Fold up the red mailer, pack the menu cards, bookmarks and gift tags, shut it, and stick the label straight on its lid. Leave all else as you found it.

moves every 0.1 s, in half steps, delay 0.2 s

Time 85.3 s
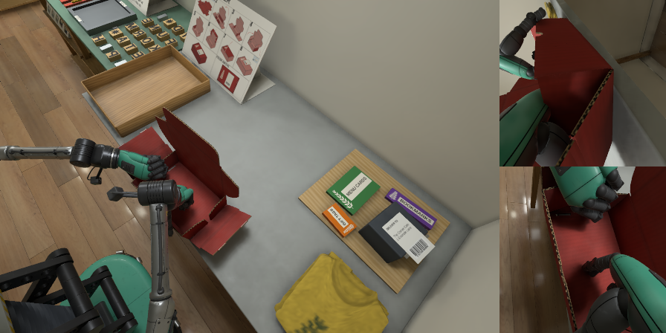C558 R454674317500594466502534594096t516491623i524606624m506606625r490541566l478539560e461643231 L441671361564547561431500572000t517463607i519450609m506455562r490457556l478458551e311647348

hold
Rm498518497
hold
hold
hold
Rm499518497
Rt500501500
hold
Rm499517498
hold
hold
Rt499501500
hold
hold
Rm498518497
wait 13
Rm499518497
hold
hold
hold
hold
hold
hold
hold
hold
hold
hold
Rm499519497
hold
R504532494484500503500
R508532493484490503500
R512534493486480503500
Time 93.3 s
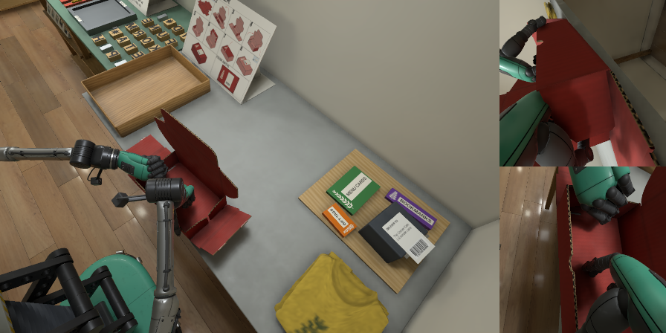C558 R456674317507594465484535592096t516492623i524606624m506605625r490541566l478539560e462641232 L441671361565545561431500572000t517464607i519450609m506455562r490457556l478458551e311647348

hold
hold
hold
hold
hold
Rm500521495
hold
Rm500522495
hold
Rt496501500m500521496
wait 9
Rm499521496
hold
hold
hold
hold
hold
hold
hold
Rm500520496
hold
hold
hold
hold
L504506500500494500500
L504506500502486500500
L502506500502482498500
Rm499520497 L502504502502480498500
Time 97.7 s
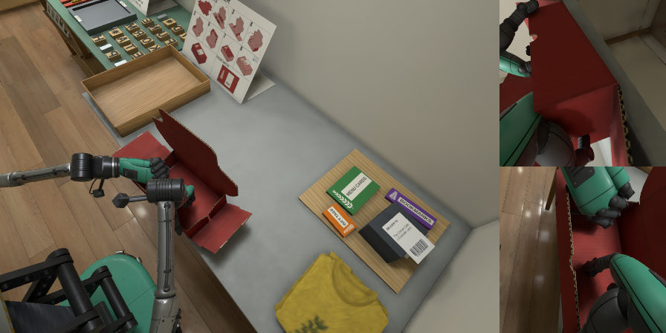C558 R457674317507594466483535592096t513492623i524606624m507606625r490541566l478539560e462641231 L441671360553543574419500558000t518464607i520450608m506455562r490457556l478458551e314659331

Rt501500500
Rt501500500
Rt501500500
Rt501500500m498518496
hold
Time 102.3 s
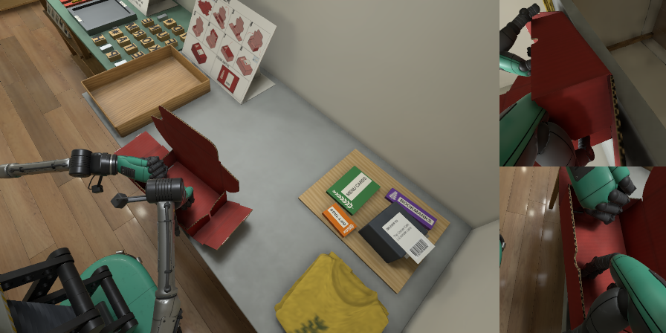C558 R456669315506594467481534592081t515498625i524592626m506596625r490541566l478539560e464640228 L440671361558541570423500564000t518464607i519450608m506455562r490457556l478458551e310655337

R533410479541480513500i500496500m500495500
R552426470537474515500t500507501i500498500
R571448461531468516500t500524501i499491500m500491499r500500498l501500498
R585472453523464512500t500504500i500499500m500498500r500499500l501500500
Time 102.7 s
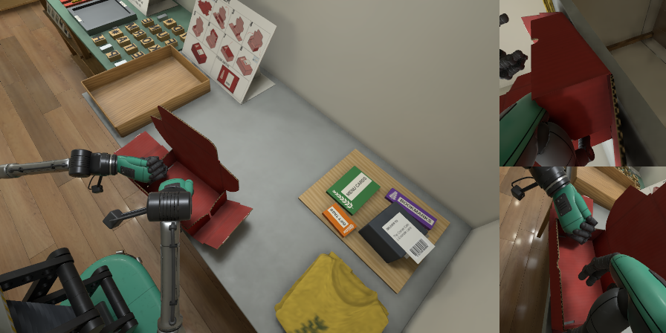C558 R462649312500600496467504594073t516498624i524585626m506586625r490541566l478539560e466638217 L440671361558540570423500564000t518464607i519450608m506455562r490457556l478458551e310655337

R591490451517464511500t500499499
R591494451513464509500t500496499i501502500m500502500r500500501
R591496451513462509500t500515499i500493499m500493499r500501499l500500499
R591496453513462509500t500501500i500501500m500501500r500500501l500499500
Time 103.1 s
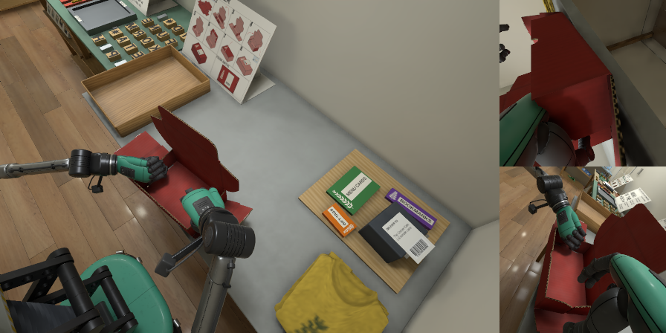C558 R480644302489599511444485582062t515506625i523584626m506583625r490540566l479539559e468635213 L440671361558540570423500564000t518464607i519450608m506455562r490457556l478458551e310655337

R573496462510470505500t500499500i500503500r500500501e522462522
R537498481504484502500l500500501e513476509
R510500495500496500500
Rt500499500
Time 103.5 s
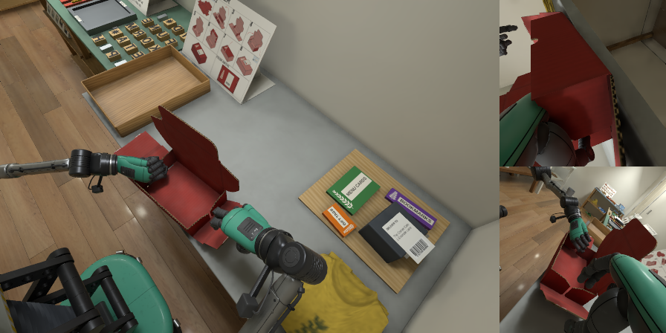C558 R496643294481597516429475565057t515511625i524583626m506583625r490540566l479539559e472629216 L440671361558540570423500564000t518464607i519450608m506455562r490457556l478458551e310655337

hold
hold
hold
R498502502
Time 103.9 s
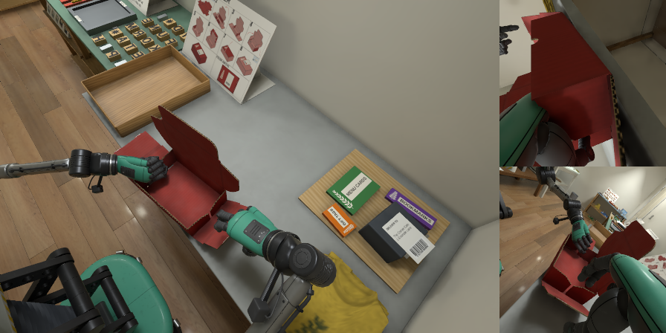C558 R497643293480597515427475564060t515509625i524584625m506584625r490540566l479539560e472628217 L440671361558540570423500564000t518464607i519450608m506455562r490457556l478458551e311655337

hold
hold
hold
R531530490506498506500
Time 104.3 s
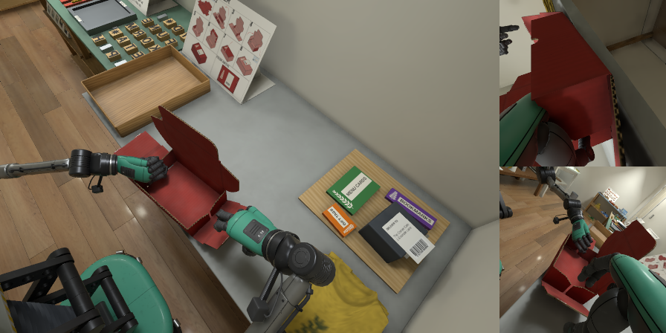C558 R497643293480597515427475564060t515509625i524584625m506584625r490540566l479539560e472629217 L440671361558540570423500564000t518464607i519450608m506455562r490457556l478458551e311655337

R559560480513496513500
R555574482515498513500
R537572491511498509500
R508564503
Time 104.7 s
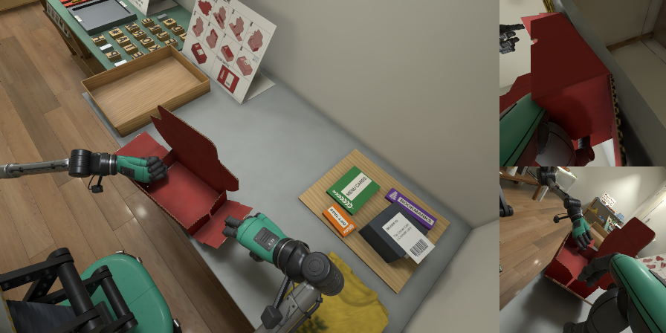C558 R503649291475595519428469562060t515509625i524584625m506584625r490540566l479539560e472628219 L440671361558540570423500564000t518464607i519450608m506455562r490457556l478458551e311655337

R483552517502500500500 L498508502
R464526529
R455498538
R451478542
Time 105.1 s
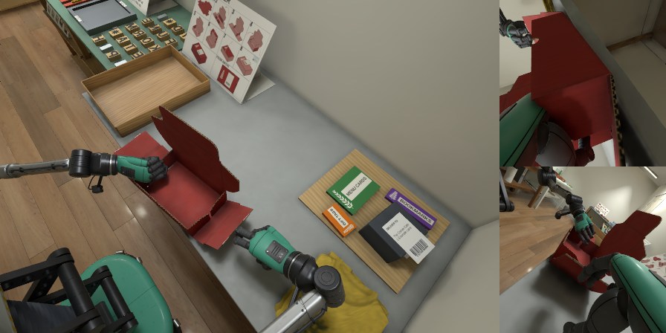C558 R505663291471593524429462559060t515509625i524584625m506584625r490540566l479539560e471631222 L440671361558540570423500564000t518464607i519450608m506455562r490457556l478458551e311655337

R449470542
R447472542500500502500
R447478542e492510505
R447488544502500504500e490512507
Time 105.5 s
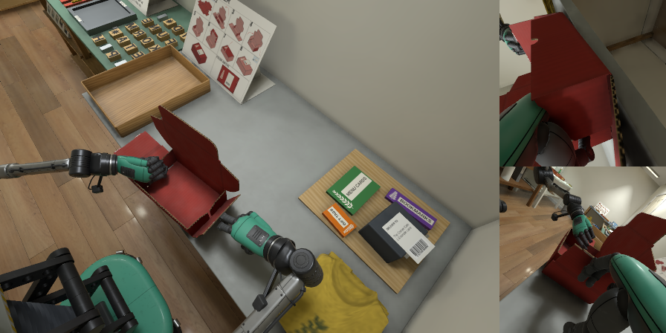C558 R493659301472593524429463559060t515509625i524584625m506584625r490540566l479539560e467636222 L440671361558540570423500564000t519464607i519450608m506455562r490457556l478458551e311655337

R447498544504500506500
R445508544504500506500m501501500
R447516544502500504500
R447528544
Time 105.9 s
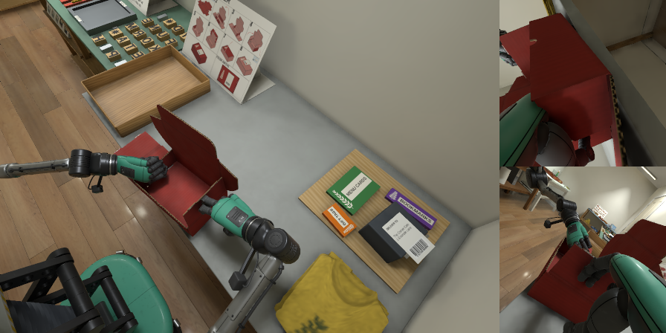C558 R482657311469591526430460559059t515509625i524584625m506583625r490540566l479539560e465640224 L440671361559540570423500564000t519464607i519450608m506455562r490457556l478458551e310655337

R455534540498500498500i500504500
R472524524i500504500
R491510509m499502501
Ri501500500
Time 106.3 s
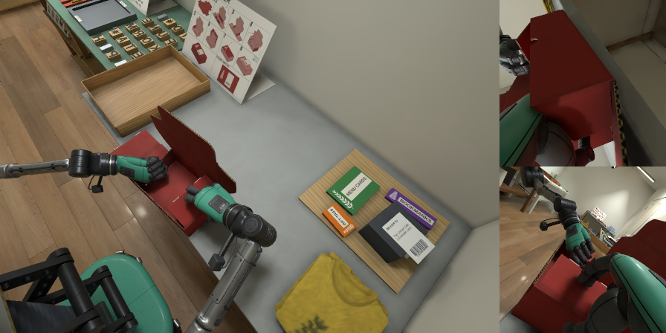C558 R471663319469591526430460559060t515509625i524584625m507584625r490540566l479539560e461643228 L440671361559540571423500564000t519464607i519450608m506455562r490457556l478458551e310655336

Ri500499500
hold
R498502500498500496500t500502500i500497500m500498500
R490508501491504483500t500504500i500495500m500495500
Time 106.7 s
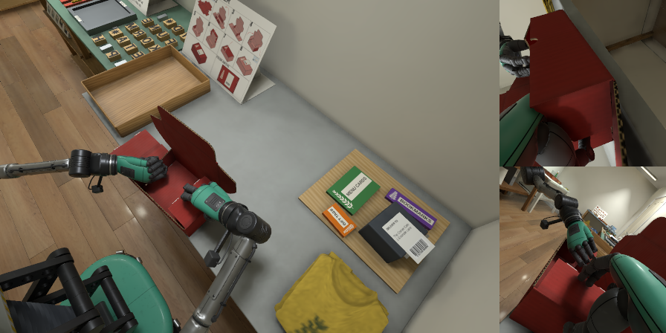C558 R471663320469591526430459559061t515509625i524585625m506585625r490540566l479539560e461643228 L440671361559540571423500564000t519464607i519450608m506455562r490457556l478458551e310655336

R480514502481506465500t500504500i500495500
R482516501480506451500t500504500i500495500m500495500
R488516501482506445500t500499500i500495500m500495500
R492514499488506453500i500495500m500495500
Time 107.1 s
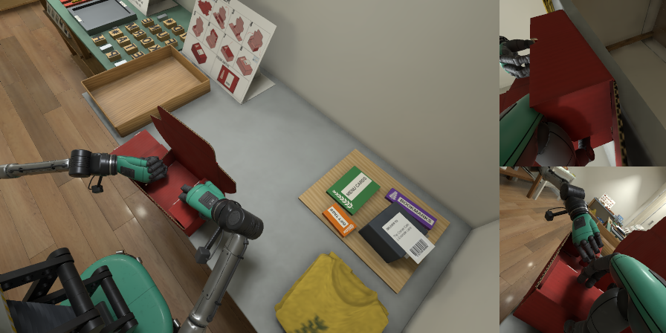C558 R469665320487597518426478563053t515512625i524580625m506581625r490540566l479539560e462642225 L440671361559540571423500564000t519464607i519450608m506455562r490457556l478458551e310655336

R496512498493506462500i500495500m500495500
R498512498496506468500i500495500m500495500
R498512498496506468500i500494500m500495500
R498516498497508462500i499494500m500495500
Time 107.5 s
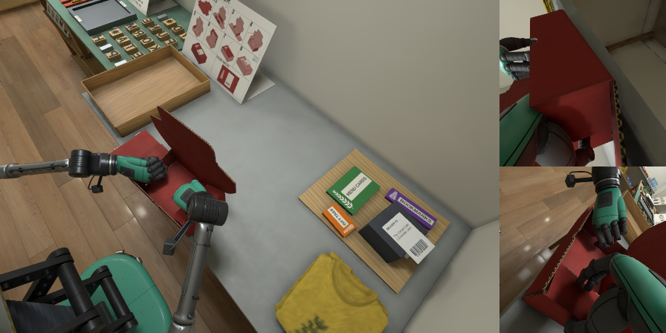C558 R469668319520597510427508567049t515511625i524576626m506574625r490540566l479539560e464641222 L440671361559540571423500564000t519464607i519450608m506455562r490457556l478458551e310655336

R500518496499512456500i499497500m500495500
R502518496501512460500i499500500m500495500
R502516496503510466500i500501500m500495500
R504514496506506477500t500509499i500495499m500497499r500500499l500500499
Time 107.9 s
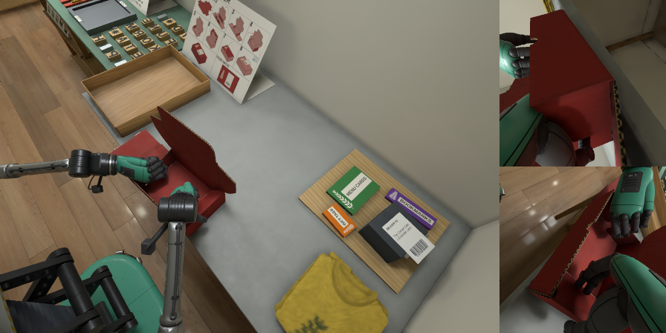C558 R469670318545589507435527571044t515511625i524572626m506569625r490540566l479539560e464641220 L440671361559540571423500564000t519464607i519450608m506455562r490457556l478458551e310655336

R506512494509502487500r500500498l500500498
R506510494509500491500r500500498
R506510496510500493500r500500498
R506510496508498497500l501500499
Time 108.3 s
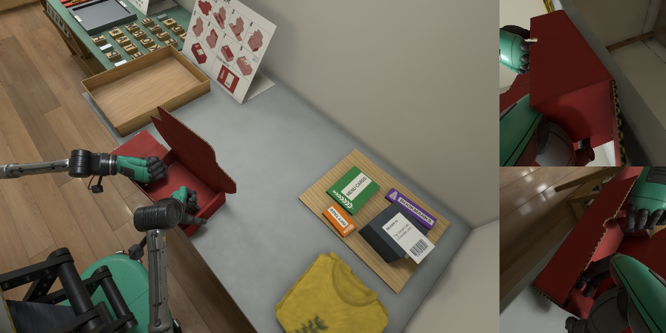C558 R470672318561579509445534576033t515519624i523568625m506565625r490540565l478539558e462643215 L440671361559540571423500564000t519464607i519450608m506455562r490457556l478458551e310655336

R508508493508496503500 Lt503480487i505519482
R510508493507494508500
R510510493507492508500
R510510493507492510500r500500499
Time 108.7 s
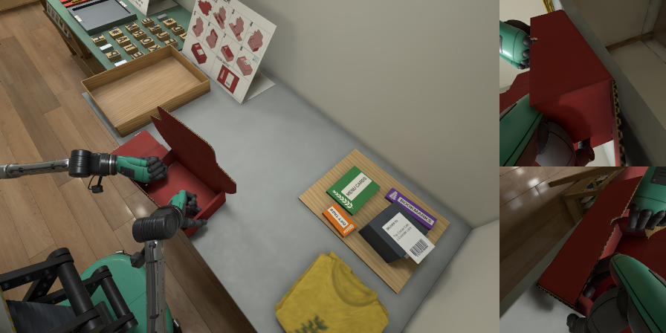C558 R471674317561577516443529577032t515520624i523568625m506566625r490540564l479539557e462643210 L440671361559540570423500564000t518464607i519450608m506455562r490457556l478458551e310655336

R510510493507492510500
R508508495505494508500
hold
R506506498
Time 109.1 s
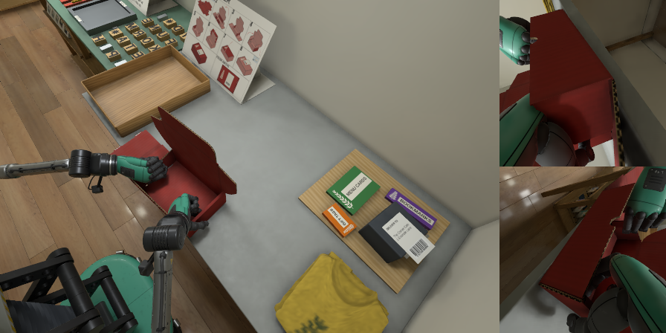C558 R471674316555580524437521574032t515520624i523568625m506566625r490540563l479539557e462642206 L440671361559540570423500564000t518464607i519450608m506455562r490457556l478458551e310655336

hold
R502500500500500500500 L502500500500500500500
hold
Rt500504500i500495500m500494499
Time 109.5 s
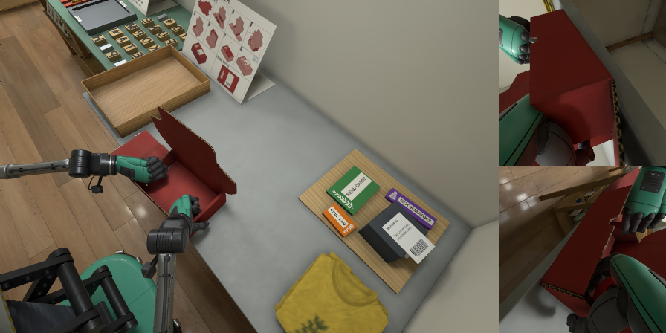C558 R471674316554580525436520574032t515520624i523568625m506566625r490540563l479539557e462642206 L440671361558540571423500564000t518464607i519450608m506455562r490457556l478458551e310655336

hold
Rt500504500i500495500
Rm500496499
Rt500503499i500495499m500495499
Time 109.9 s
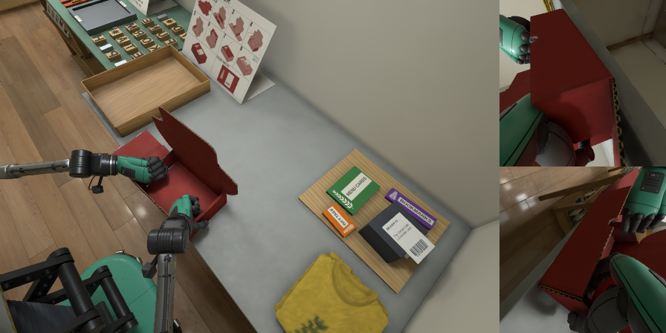C558 R471674316554580525436519574026t515523624i523566625m506563625r490540563l479539557e462642206 L440671361558540570423500564000t518464607i519450608m506455562r490457556l478458551e311656336

R500502500505494508500
R500500498515482519500
R502498496522476524500t500506499i500496499m500495499l500501499
R504498498520480523500t501508499i499496499r500501499
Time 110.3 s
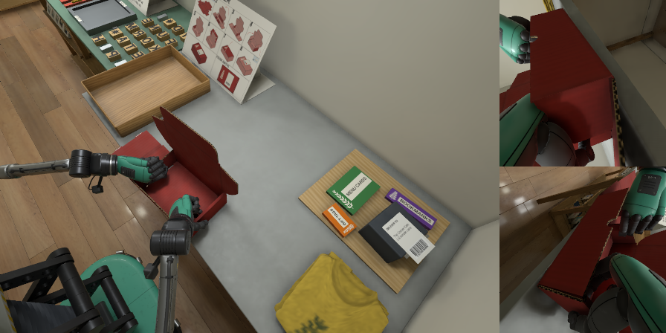C558 R471675316547582532431512571023t515524623i524563625m506559624r490540563l479539557e462642203 L440671361558540570423500564000t518464607i519450608m506455562r490457556l478458551e311655336

R506498498515484519500t501509499i499495499
R504498498511488513500t501510499i499494499m500496499
R504500498509492509500t501511498m500494498r500500499l500500499
R504500500507494508500t501512497i499492498m500492497
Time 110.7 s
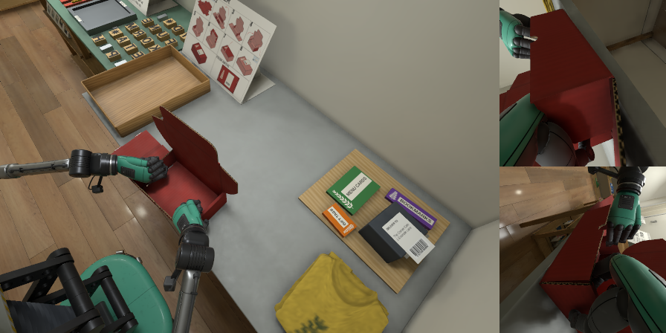C558 R471674316531583547422494562019t515526623i523562625m506559625r490541562l479540556e461641199 L440671361558540570423500564000t518464607i519450608m506455562r490457556l478458551e311655336

R504500500506494506500t501514497i499491498m499491497
R504500500506494506500t501514497i499490497m499490496
R504500500504496506500t502515496i499489496r499501499l500500499
R502500500t502516496m499489495r499501498
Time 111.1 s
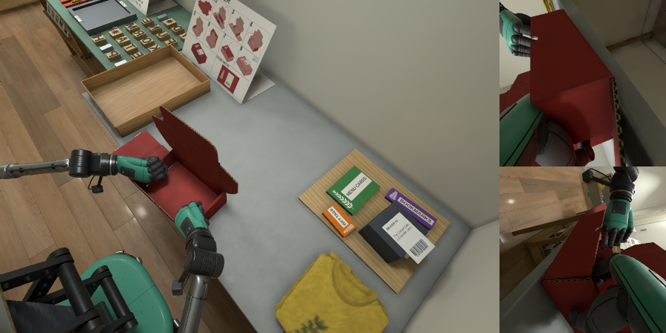C558 R472674316525582552420487558017t515527624i524561626m506558626r490541561l479540555e461641198 L440671361558540570423500564000t518464607i519450608m506455562r490457556l478458551e311655336

Rt502517495i498489496m499488494
Rt502518495i498488496r500500498l500501499
Rt502519494m500488494l501501498
Rt502520494i498487496m500487494r500501498
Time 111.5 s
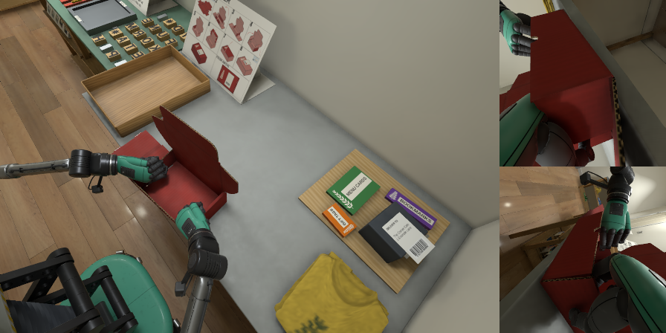C558 R472674316523582553419486558017t515528623i524561626m506558626r490542559l478541553e460642198 L440671361558540571423500564000t518464607i519450608m506455562r490457556l478458551e311655336

Rt502521493i497487495m499486493
hold
Rt502523492i498486494m498485492r500500499l500500499
hold
hold
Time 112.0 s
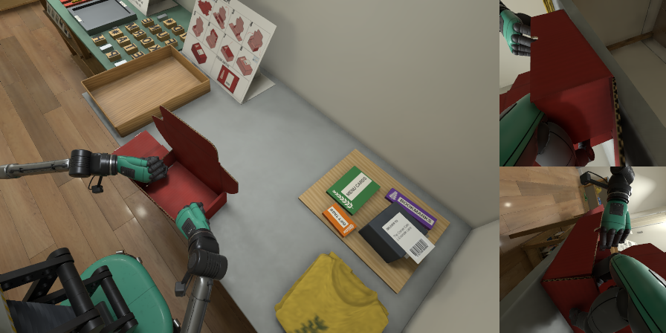C558 R472674316523582553419486558016t515528623i523560625m506558626r490542558l479541552e460642198 L440671361558540571423500564000t518464607i519450608m506455562r490457556l478458551e311655336

Rt503523492r500501499l500501499
hold
hold
hold
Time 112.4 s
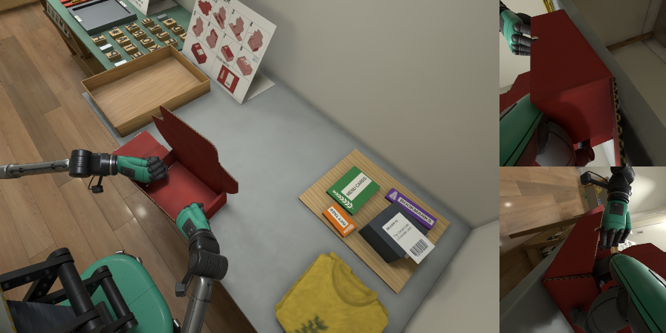C558 R472674316523582553419486558011t515530623i524557624m505555624r490543557l478542551e460642198 L440671361558540571423500564000t518464607i519450608m506455562r490457556l478458551e311655336

Rt503525490i497489496m500487492r500500499
Rt504529488i497488495m500485491
Rt504531487i497486495m500483491
Rm500483491
